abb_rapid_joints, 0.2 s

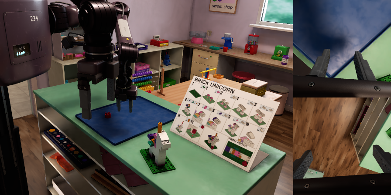R joints 133 30 -122 100 -76 34 154, 488 -153 378, 0 0 -100, 0 100 0, 110. L joints 100 61 -127 121 -76 -14 72, 346 320 135, -5 22 -98, 97 23 0, 43. Torso joints 874. Base. Camera 786 -667 644, -30 87 -38, 94 34 5
T_ROB_R: MoveAbsJ [132.5,29.9,-122.0,100.2,-75.6,33.8,154.3], vmax, fine, tool0;
T_ROB_R: g_MoveTo 110.0;
T_ROB_L: MoveAbsJ [100.2,61.0,-126.5,120.8,-75.7,-13.8,72.1], vmax, fine, tool0;
T_ROB_L: g_MoveTo 43.5;
Set_torso [874.0];
Set_base [0.0,0.0,0.0];

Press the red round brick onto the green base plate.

T_ROB_L: MoveAbsJ [97.8,67.3,-129.3,123.1,-75.8,-19.1,75.0], vmax, fine, tool0;
Set_base [0.0,-0.1,0.0];
